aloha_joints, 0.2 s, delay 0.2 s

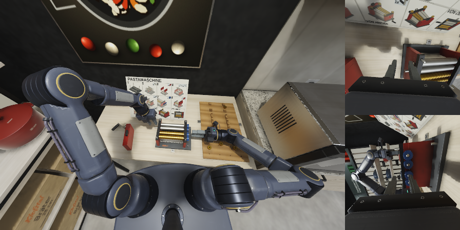R joints 90 84 62 114 -12 52 -22, 346 -152 957, 14 99 -2, 0 -2 -100, 33. L joints -9 39 -3 106 -5 37 3, 441 100 948, -4 -26 -97, -14 -96 26, 32. Torso joints 593. Base. Head -3 55. Camera 46 -6 1595, 57 -3 -82, -6 -100 0
[-0.157, 0.685, -0.045, 1.857, -0.090, 0.650, 0.058, 0.29, 1.571, 1.474, 1.088, 1.992, -0.218, 0.905, -0.386, 0.30, 0.593, 0.000, 0.000, 0.000, -0.060, 0.959]

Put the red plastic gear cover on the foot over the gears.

[-0.154, 0.492, -0.169, 1.976, -0.194, 0.706, 0.091, 0.29, 1.596, 1.228, 1.114, 2.067, -0.213, 0.814, -0.254, 0.43, 0.593, 0.000, 0.000, 0.000, -0.058, 0.958]
